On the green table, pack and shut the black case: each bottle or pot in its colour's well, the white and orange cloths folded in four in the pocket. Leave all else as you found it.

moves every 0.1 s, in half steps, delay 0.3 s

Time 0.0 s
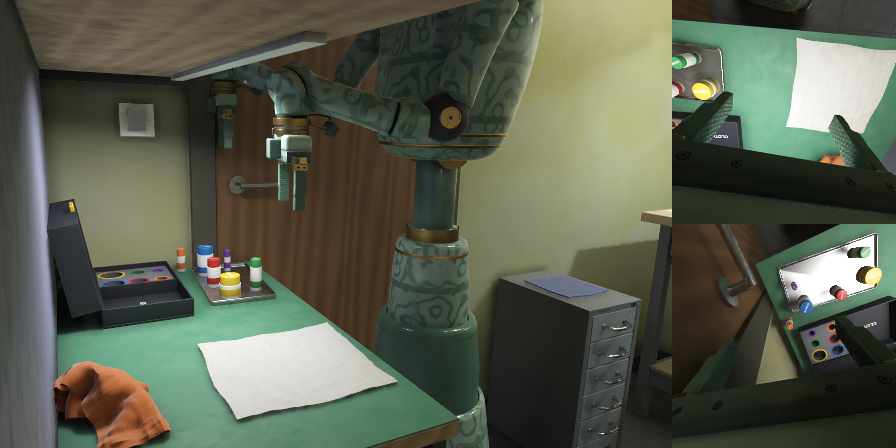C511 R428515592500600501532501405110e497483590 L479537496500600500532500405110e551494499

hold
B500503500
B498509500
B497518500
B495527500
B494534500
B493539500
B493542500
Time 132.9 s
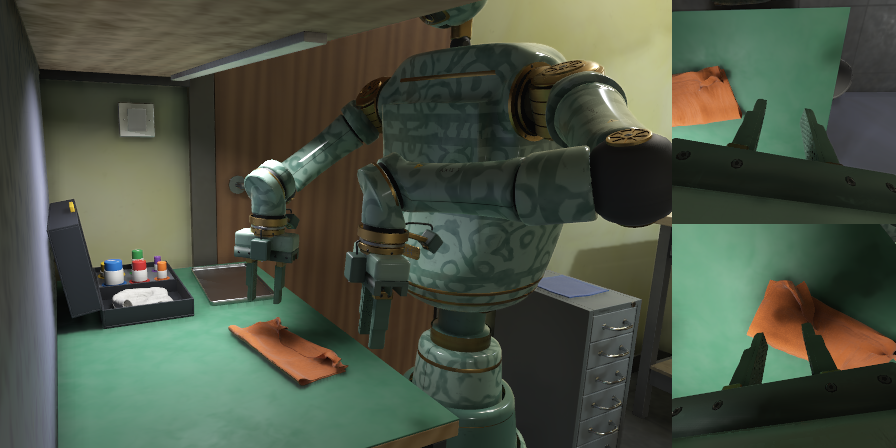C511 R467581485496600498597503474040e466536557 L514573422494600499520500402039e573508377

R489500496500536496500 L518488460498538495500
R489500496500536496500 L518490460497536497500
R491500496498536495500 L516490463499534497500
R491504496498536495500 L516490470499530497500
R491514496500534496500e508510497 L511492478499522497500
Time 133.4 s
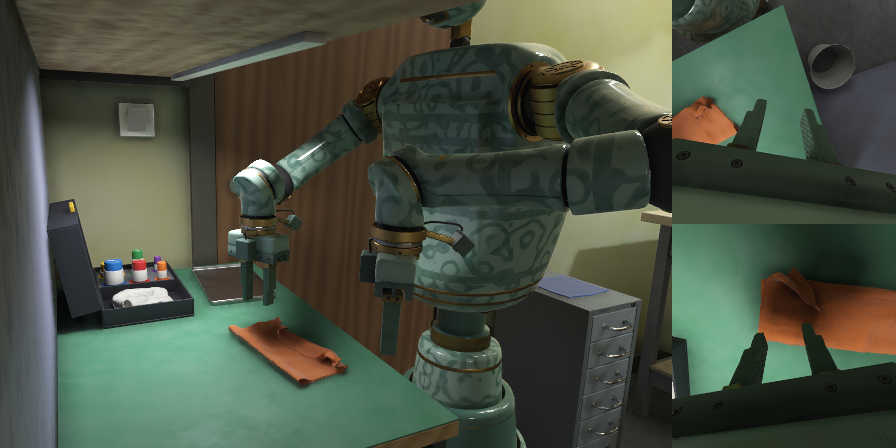C511 R464581484499600498582499442040e464535556 L519570411498600501484500401039e583504374

R494524498501526498500 L505496487499512497500
R498532499500514500500 L502498494
R498528499500506500500
L502498501500500500500
hold
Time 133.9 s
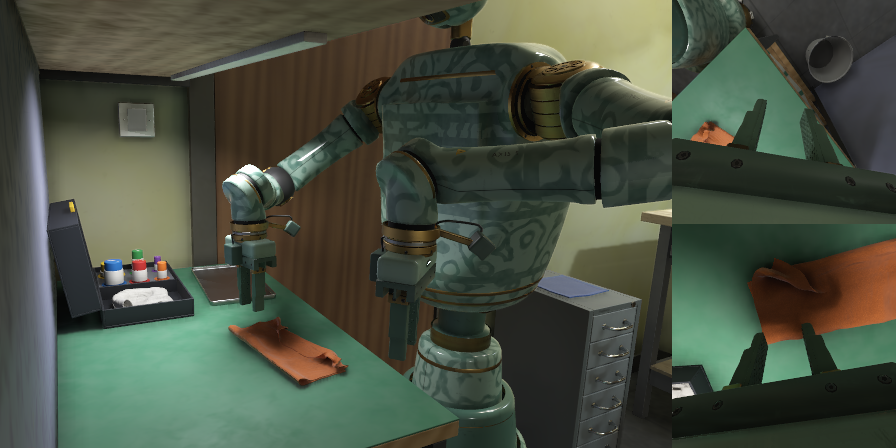C511 R462585482503600497560496420040e465536556 L523568403500600501461500408039e588502374

hold
hold
R518494509 L493500519500502500500
R536490518498500499494 L482502540500504500500
R556490528 L473506564500508500500
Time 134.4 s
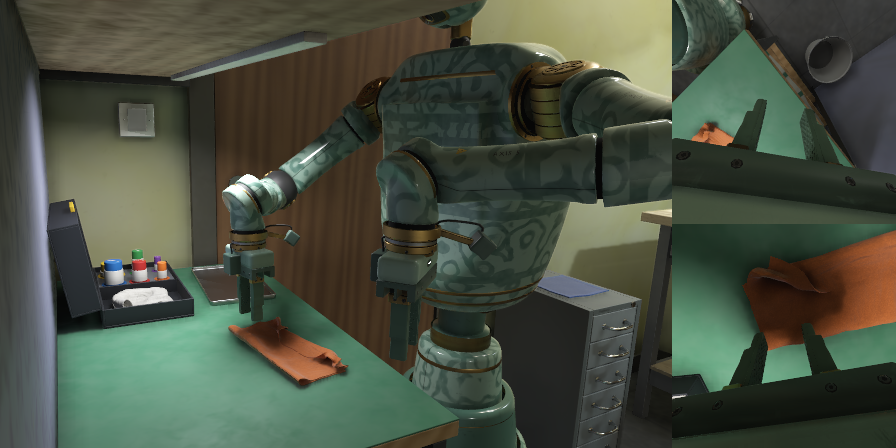C511 R462588482503600497558496418040e467538556 L523568403500600500461500408039e588502374

R569494533 L465514583500512500497
R560496528 L462528591500516500500
R542498519 L462542592500520500500
R522500511 L461550590502522501500
L464552587502522501500e431556546
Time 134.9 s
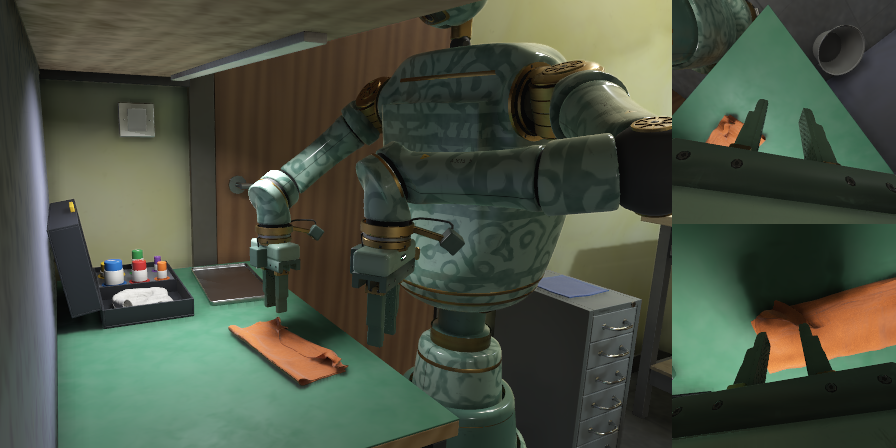C511 R474586488502600496558495418034e467538562 L516570418500600500454500411036e576506375

L465548583499520502500
L467540577499518502497
L474524561502512501500
L483510543502506501500
L491502522
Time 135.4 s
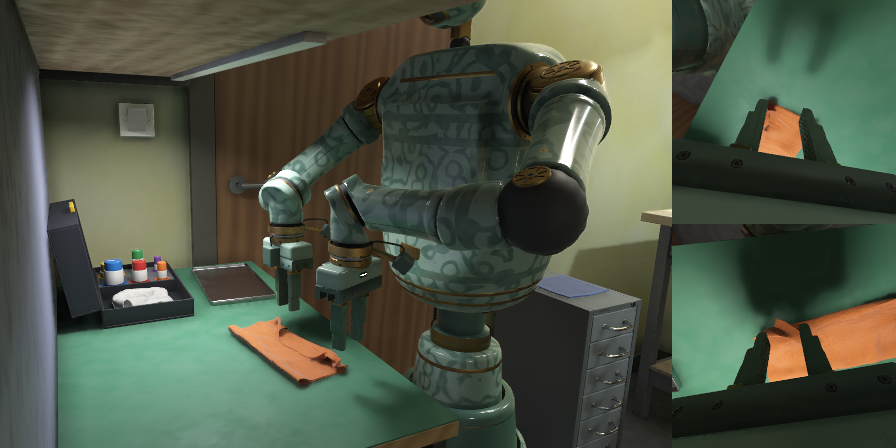C511 R478586490503600496558495418034e468539564 L506584442501600500438500422035e555519387

L497500507499502502500
hold
hold
hold
hold
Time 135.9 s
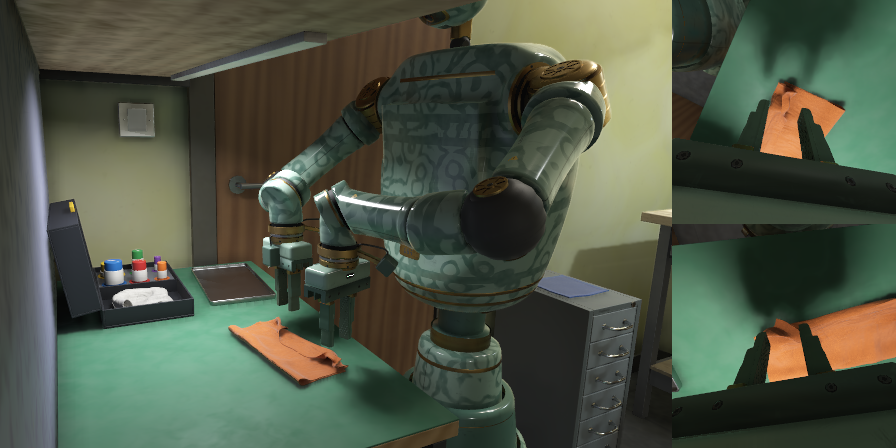C511 R478586490503600496558495418034e468539563 L502586450500600500434500425033e547522394

L501500498
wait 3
R501502503500506500500
R501504503500514500500e506508502 L500502500
R500508504500522500500 L500506500
R500510506502530501500 L502508501
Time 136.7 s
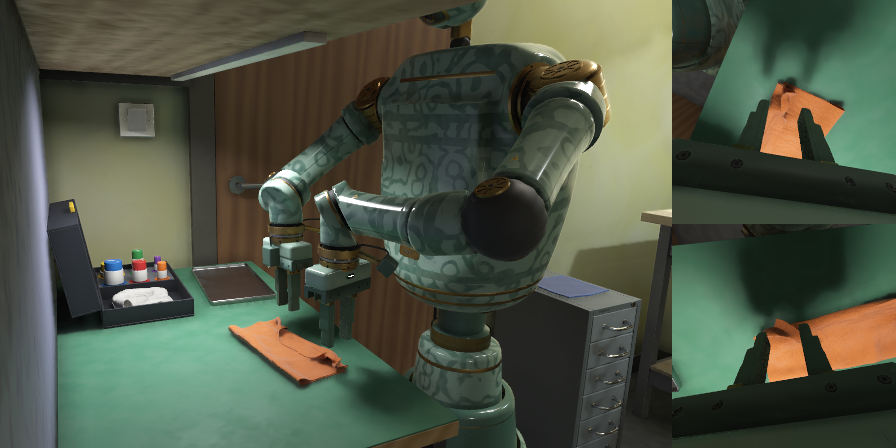C511 R478586490503600496558495418034e468539563 L502586450500600500434500425033e547523393

R499510508502536501500 L502508501
R502512507500536500500 L502508501
R502516507500532500500 L500510500
R502518507500526500500 L500512500
R500524504500516500500 L502516501
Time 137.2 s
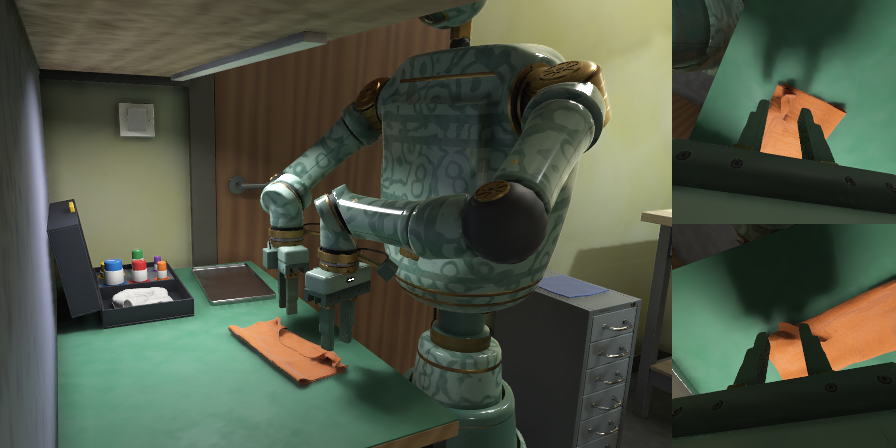C511 R478589492502600496537496407034e469540565 L502588450500600500434500425033e547524394

R500528500 L502520501
R502528501 L500522500
R500524500 L500518500
R502514501 L501510503
R502506501
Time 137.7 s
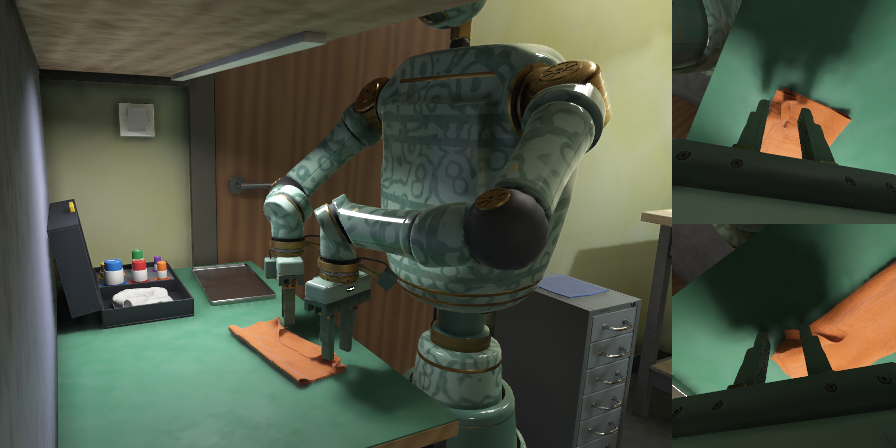C511 R478595493501600496518496402034e472543567 L503592450500600500434500425033e548526395

R500506500500500500500
hold
R502506501502500501490 L499500497500500500490
R501506496 L496500494
R503506493501500498482 L494498493500500500480
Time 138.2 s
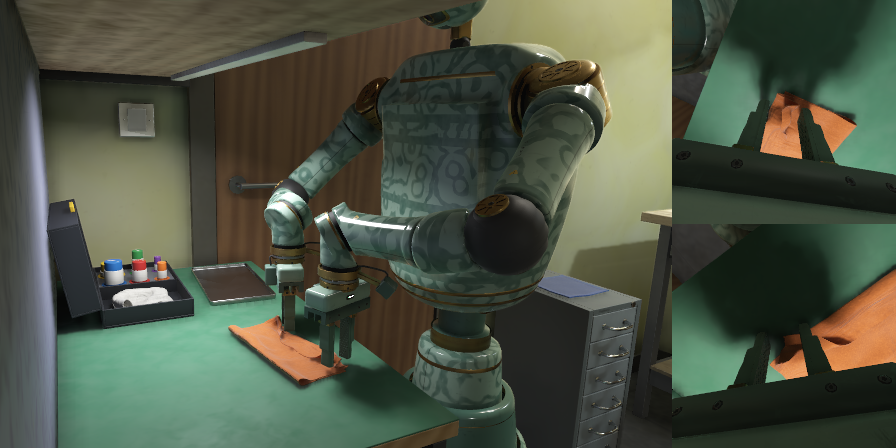C511 R478597493501600495518495402034e473544567 L503595450500600500434500425033e549528395

R501506492 L494498493
R501506492503500499493 L494500493500500500473
R503506488 L492500493
R502506490e509508488 L493500491
R502506490 L494500493
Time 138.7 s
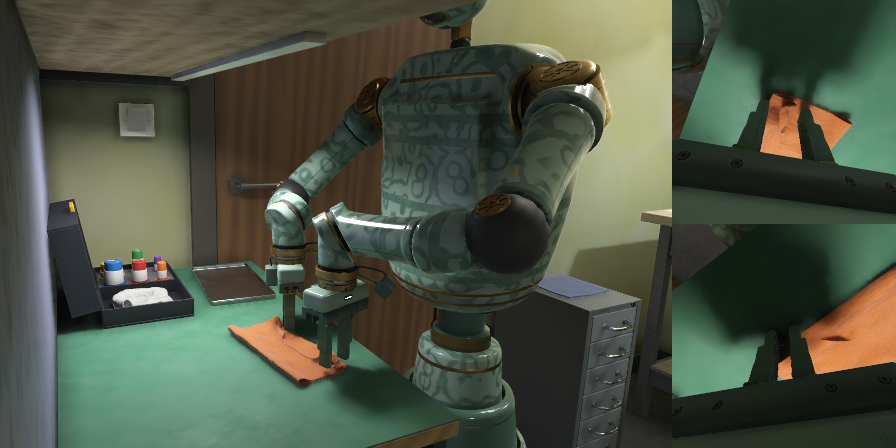C511 R479597492501600495518495402013e473544566 L502595449500600500434500425033e549527395

R502506490500498500495 L495500496500500500495
R502506490 L497498497
R503506493498500499500 L497498497
R503506493 L497498497
R503504493 L497498497
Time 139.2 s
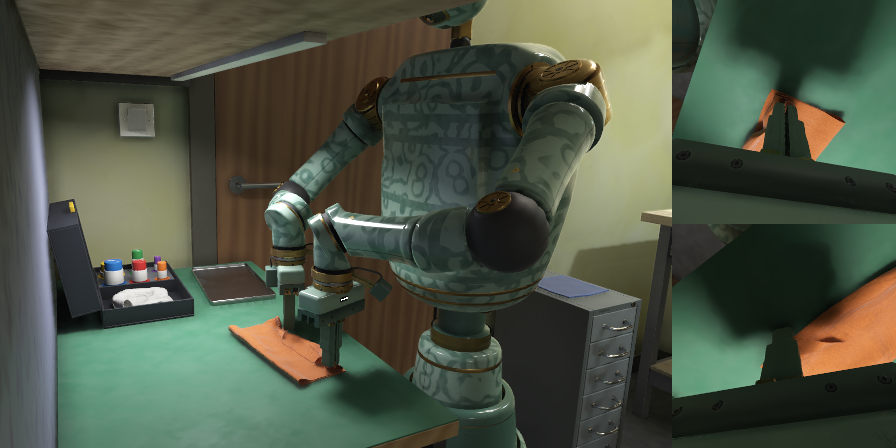C511 R479597490501600496518496402000e474545563 L500595447500600500434500425002e549527395

R502496494 L497490497
R501484496 L499478497
R501468498 L503466499
R502458501 L502460501
R502464501 L502464501
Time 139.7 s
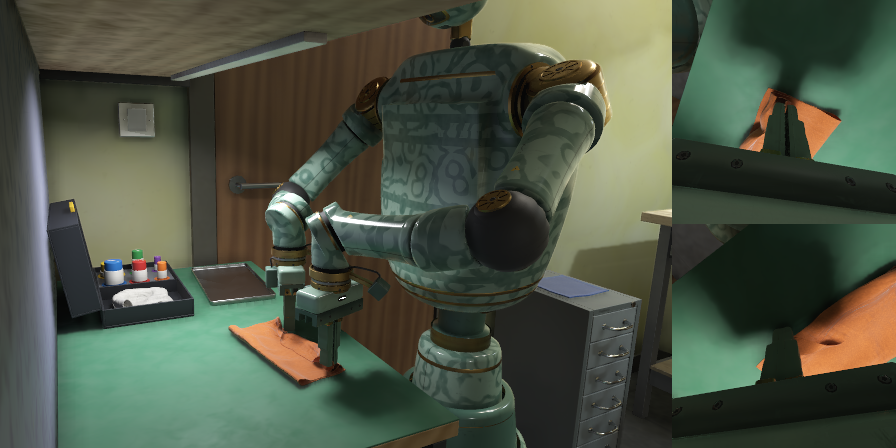C511 R479597488501600496518496402000e474545562 L499594446500600500434500425002e548526395

R500476500 L500474500
R500488500
L500496500
hold
hold
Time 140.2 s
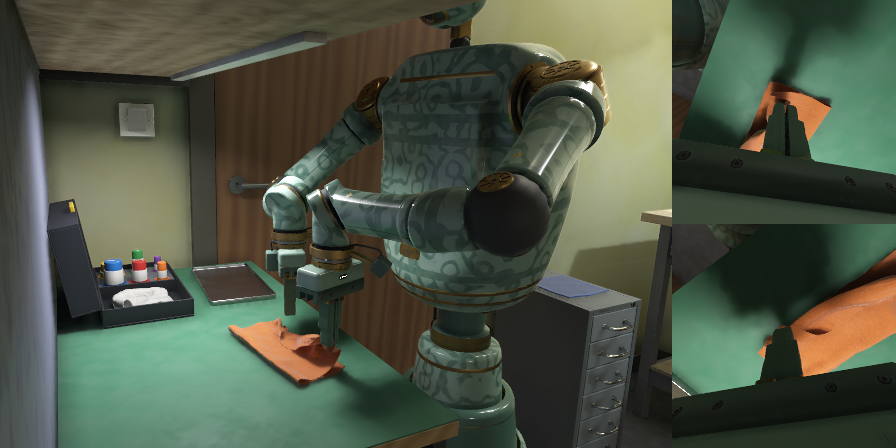C511 R479588488501600495518495402000e470541562 L499585446500600500434500425002e547521392

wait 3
R501498498
hold
R500500500
hold
hold
R500498500502494501510
R499498497502488501511
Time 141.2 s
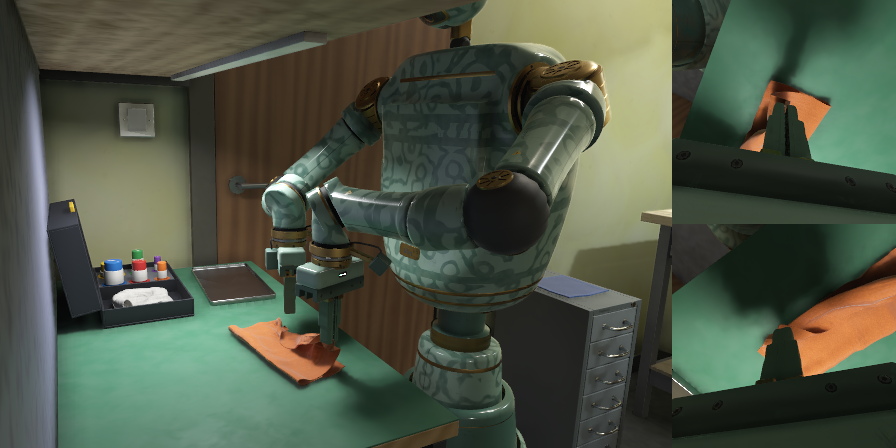C511 R479588488501600495518495402000e470541561 L499584446500600500434500425002e547521392

R497498492502480501500
R497498490502474501509
R497496490502470501500
R496496488501466503509
R494496487501466503500
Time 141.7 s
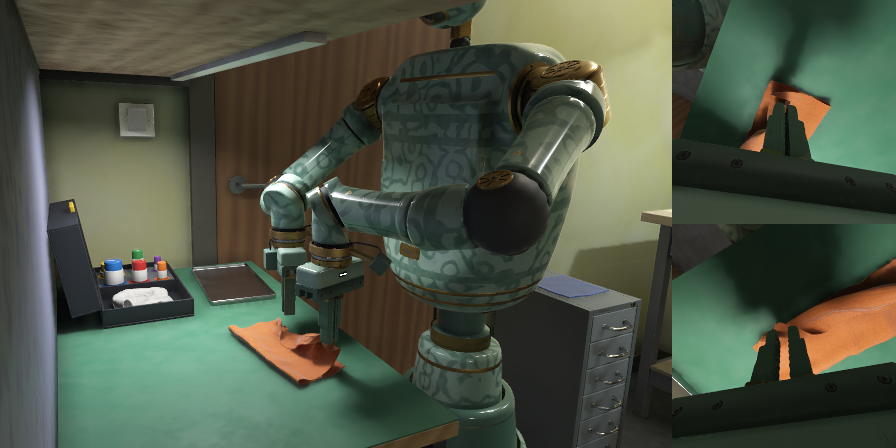C511 R479588487501600497529497404020e469541560 L499584446500600500434500425002e547521392

R495496490504466501508
R495496490504468501500e502502484
R497496490502472501503
R498498493502480501500
R498498495499486502500
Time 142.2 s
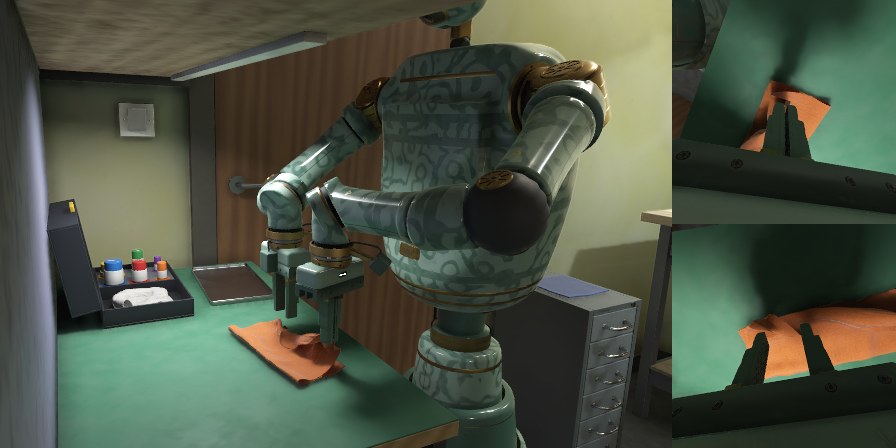C511 R477587484500600500558500418037e468539555 L499584446500600500434500425002e547521392

hold
hold
R500500500500494500500
R500502500500488500497
R502502501500480500500
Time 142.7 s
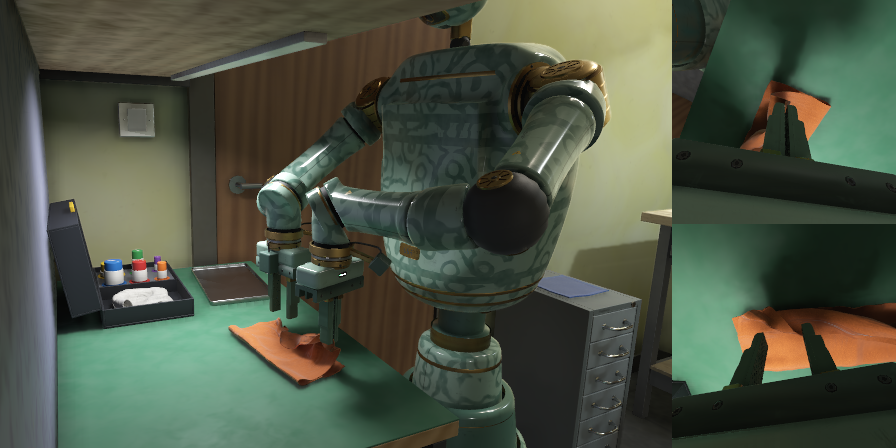C511 R477587482500600500569500428040e469540553 L499584446500600500434500425002e547521392

R501502503500472500497
R501504503500468500500
R499506502500466500500
R499504502500464500500
R501504503500464500495
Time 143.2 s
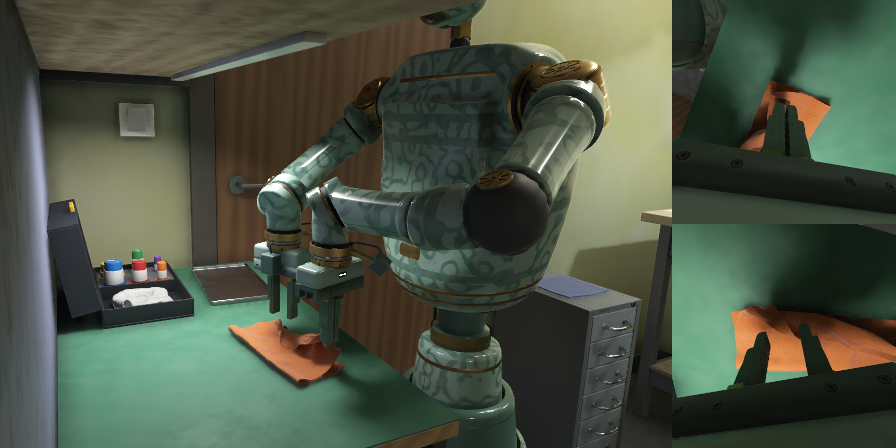C511 R477587482500600500581500441034e469540553 L499584446500600500434500425002e547521392

R501504503500466500500
R499504502500466500500e506508500
R499506502499468502500
R502508501499470502500
R502514501500476500500
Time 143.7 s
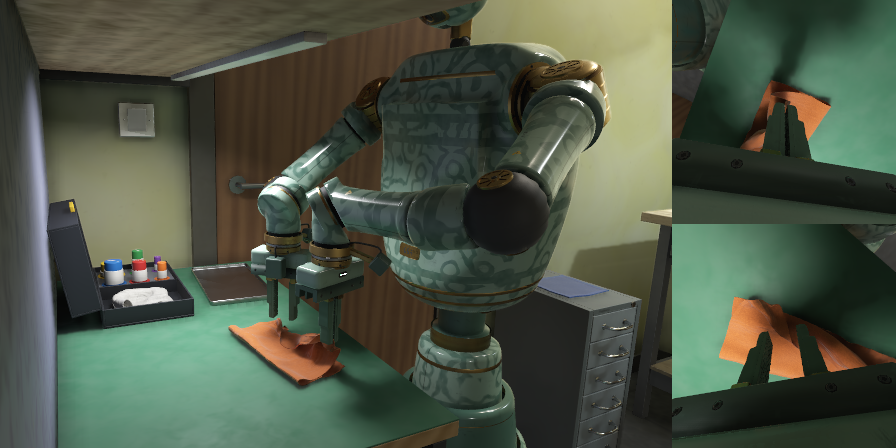C511 R477589483500600500596500471029e469540554 L499584446500600500434500425002e547521392

R502520501500482500500
R500524500500488500500
R500526500500492500500
R500516500
R499504502500498500500
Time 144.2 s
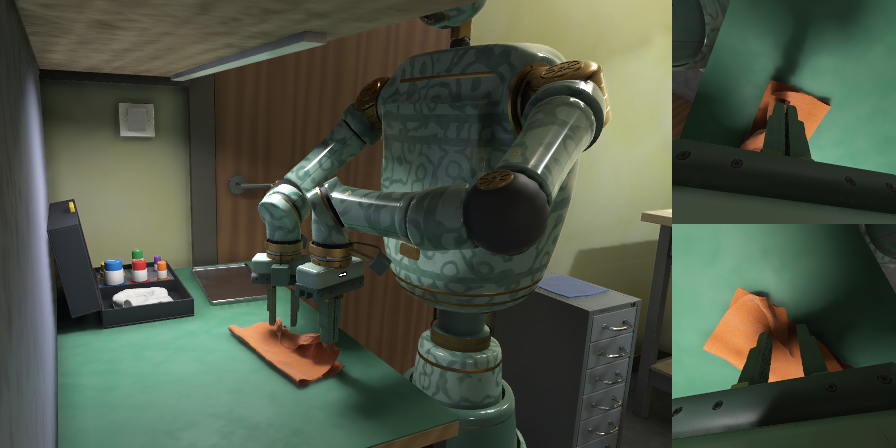C511 R477593483500600500600500495029e471543555 L499584446500600500434500425002e547521392

R501498503500500500497
R502498501
hold
hold
hold
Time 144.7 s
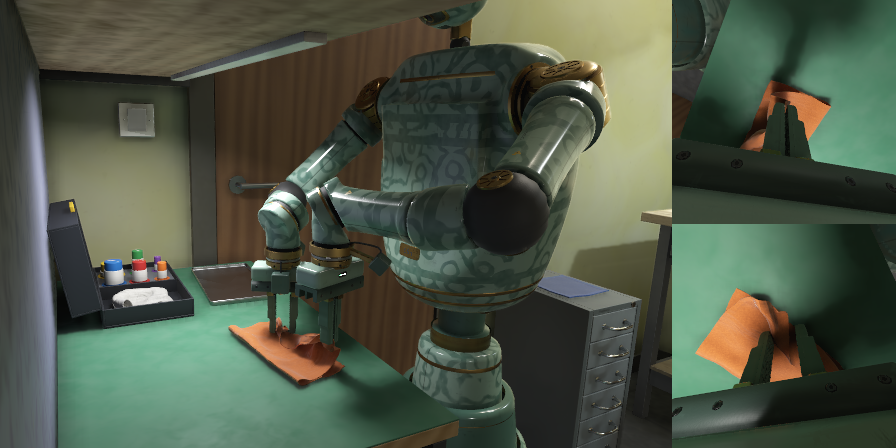C511 R477596483500600500600500497026e472544555 L499584446500600500434500425002e547521392

R497500501500500500490
R494500500500500500490
R492498499500500500494
R494498500500500500492
R493500502500500500496
R493500502
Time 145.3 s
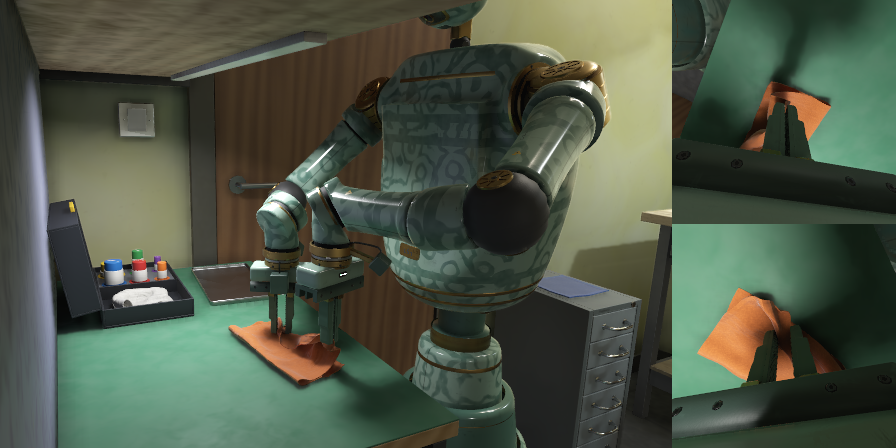C511 R476596483500600500600500497013e472544555 L499584446500600500434500425002e547521392

R496498500
R496498500500500500495
R496498500
R496498500
R496500500
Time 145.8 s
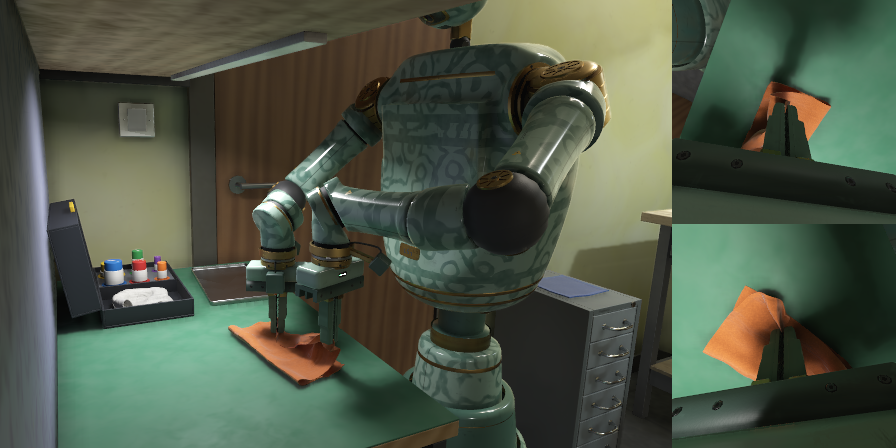C511 R474596483500600500600500497002e472543555 L499584446500600500434500425002e547521392

R496498500
R497488501
R500476500
R502466501
R502460501
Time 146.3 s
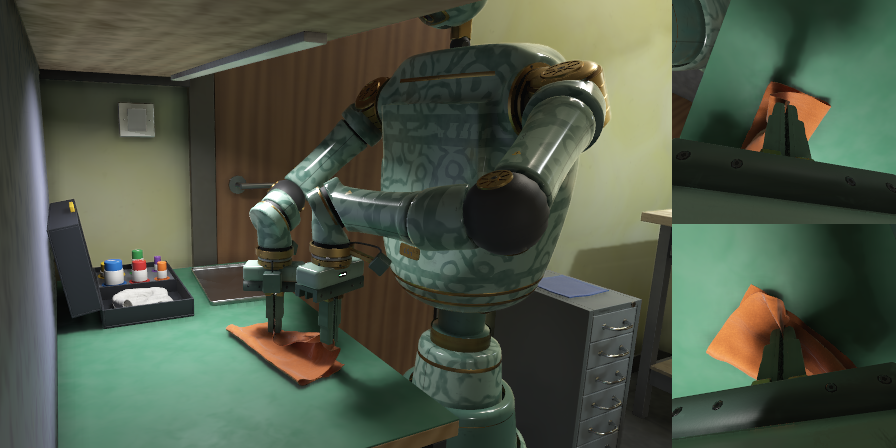C511 R473595483500600500600500497002e471543555 L499584446500600500434500425002e547521392

R500466500
R502476501
R502486501
hold
R500500500
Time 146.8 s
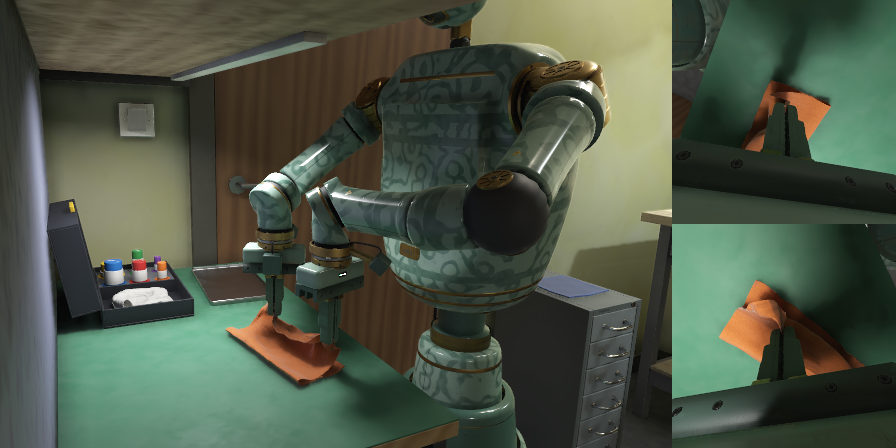C511 R473586483500600500600500497002e468539554 L499584446500600500434500425002e547521392

hold
R500498500500498500500 L500498500
R491486496500494500500e500498496 L493486495500502500500
R480472490500488500500 L484472487500504500500
R465456484500478500500 L471456476500506500500
R453446477500472500500 L460444465500510500500
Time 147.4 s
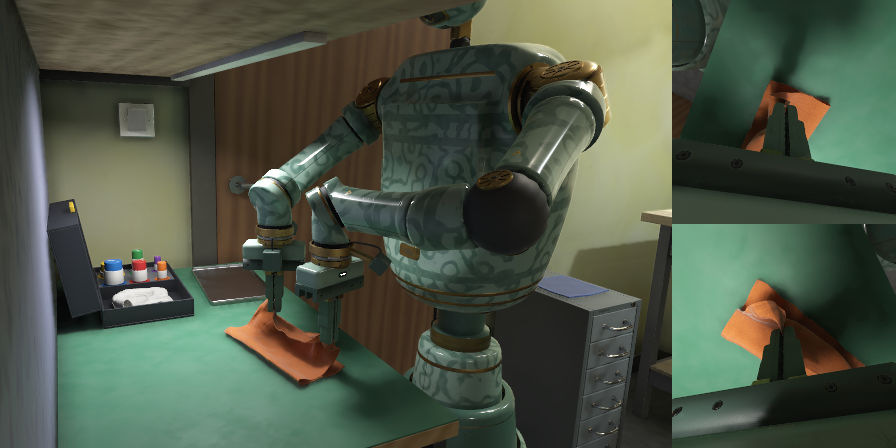C511 R472585483500600500600500499002e467538554 L499584446500600500433500425002e547521392

R441444468500468500500 L448442458500512500500
R435450462499466502500 L441448453500512500500e483474500
R435460457499468502500 L439460453500512500500
R439472459499472502500 L442474456500512500500
R452482468499478502500e505492461 L453482467499508502500
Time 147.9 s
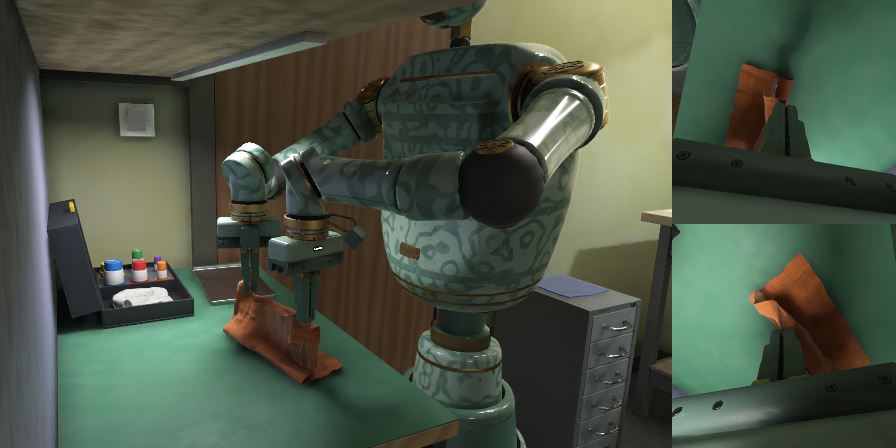C511 R460572476500600500597500522002e462531548 L488571437500600500428500431002e544512390

R468490477499486502500 L468488477497506501500
R485496490499494502500 L485494488
hold
hold
L502500501
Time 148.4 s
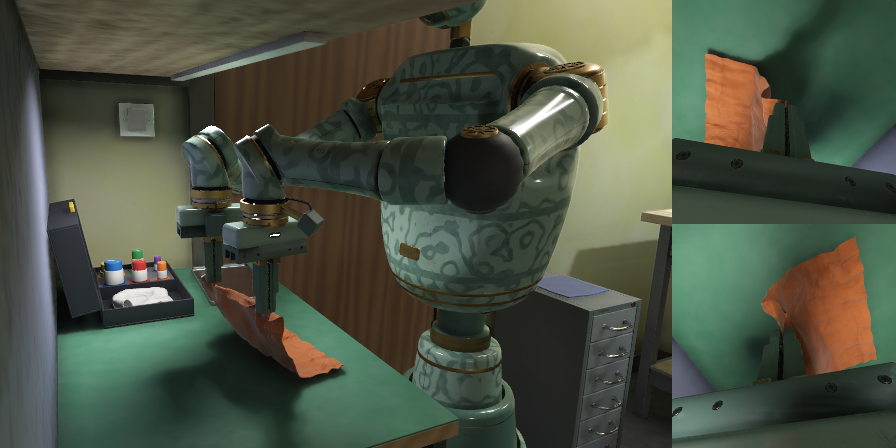C511 R447567468500600500591500541002e461526537 L476565428501600500422501437001e539509393

R500500500
hold
R500500500500498500500
hold
hold
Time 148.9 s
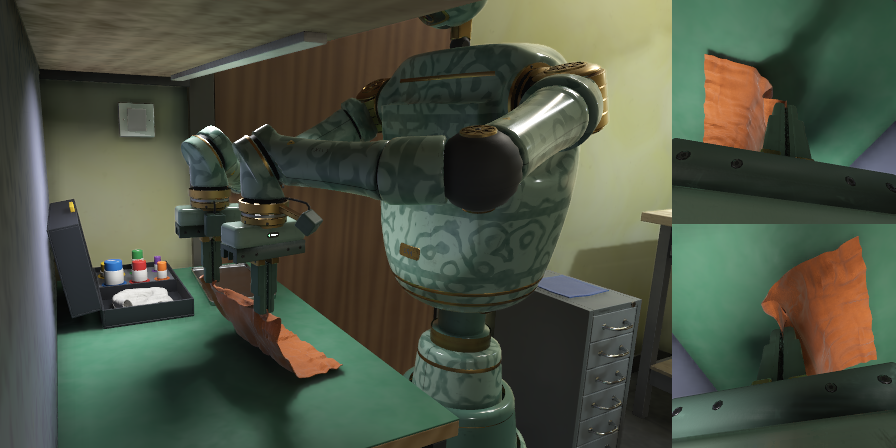C511 R447567467500600500591500542002e461526537 L475565428500600500422500437001e539509393

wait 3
R515504510499498504500 L515506510499500504500
R532510523494498509500 L530514522494500509500
R548520536491498512500 L548524536491500512500
R560530545490496515500 L560536545488502515500
R562544544489496517500 L560548545487502516500
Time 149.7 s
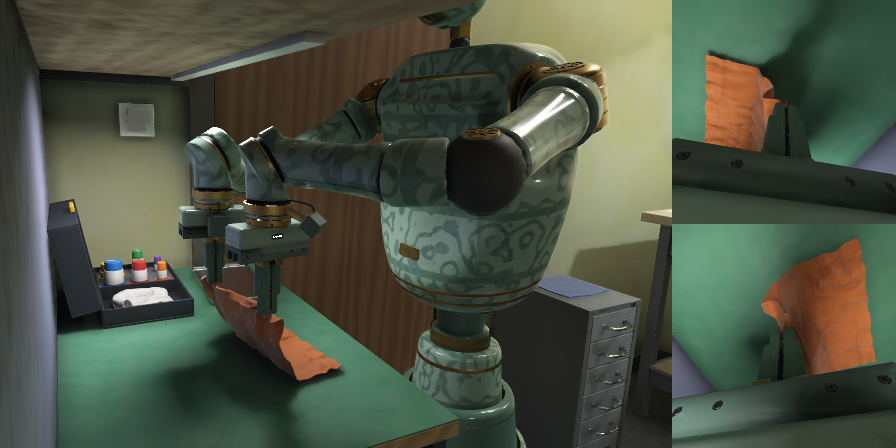C511 R449568469498600499590503543002e461527538 L477566429498600499422498437001e540509392

R557556540489496517500e544558562 L555558541487500516500
R545560533490498515500 L546562535490500515500
R538564528490500515500 L540564529490500515500
R534560524490500513500 L534560524490500513500
R528552522491500512500 L529552520491500512500
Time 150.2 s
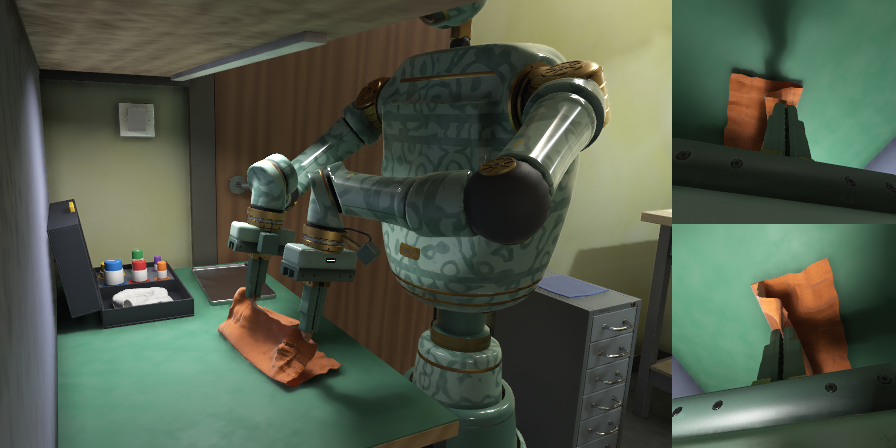C511 R464579480483598488587520544002e468539555 L492579440484598488424480439001e546517391

R521540517493500508500 L524540516494500509500
R516530513495500507500 L519530512495500507500
R510516508 L510516506
R503504503499500502500
hold
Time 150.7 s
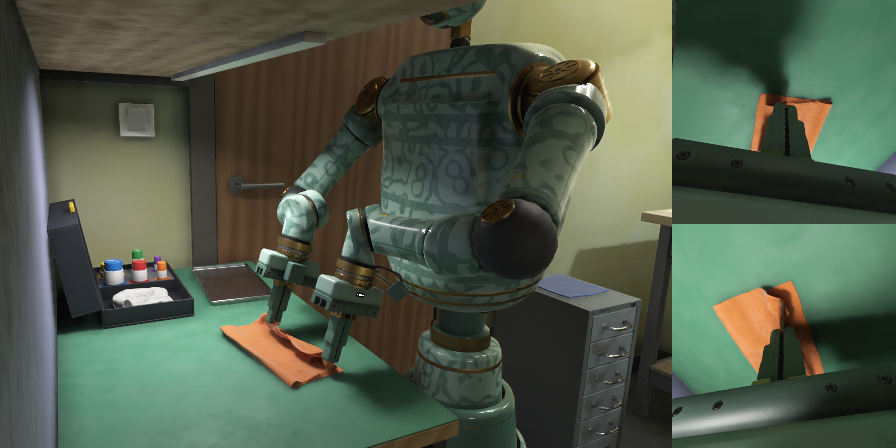C511 R472593485473594480585533542002e478547567 L500593446474595481426468441001e551529395

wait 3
R499500502
hold
R499500502
hold
hold
R503500503504500495510 L506500502504500495510
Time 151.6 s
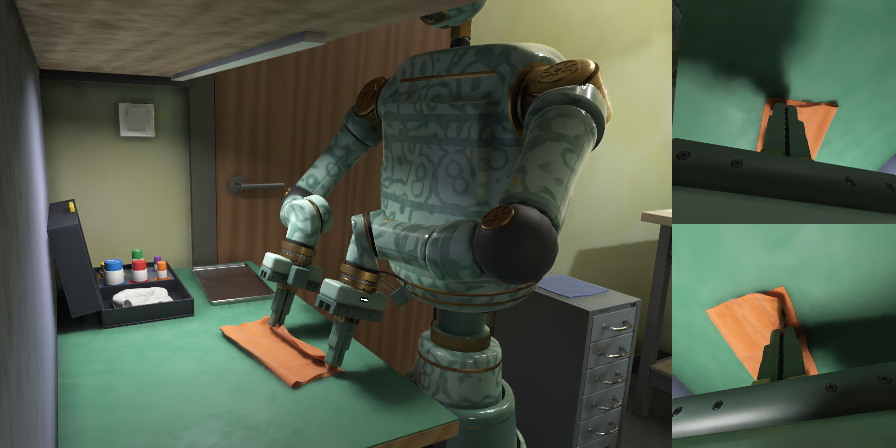C511 R472594486472594480584534542002e479548569 L501594446473594480427466441001e552530396

R510500508508500490515 L510500506509500488516
R518498514514500482500 L516498513514500482500
R523492518518500477512 L523490518518500477513
R519464516519502473500 L523458513519500473500
R515438512517506472505 L520428499519496473503
R503442503512518479500 L523428464514486480500
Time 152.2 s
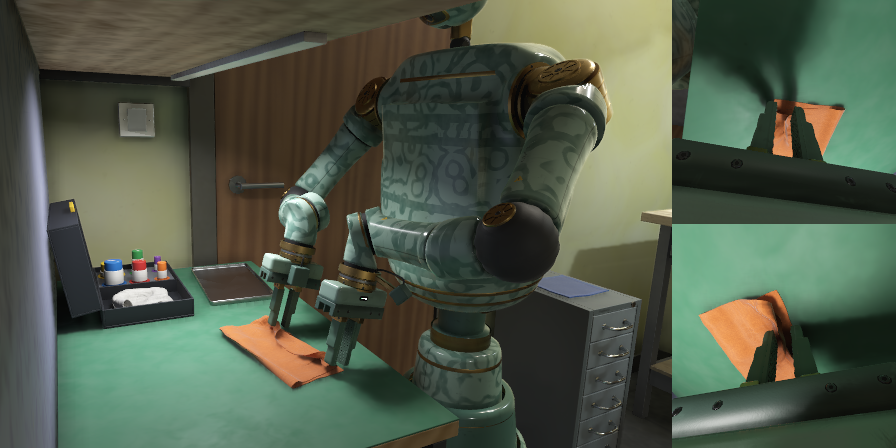C511 R474595488480597486587525543017e478548567 L503594448481597486424476439017e552529395

R492462499507528488500 L528444429508478490500
R488480497505534493500 L533456410504472495500
R486490497501536496500 L534464402501470498500
R483496495501538498500 L532468401500470500500
R483498495501536498503 L532470403500470500500
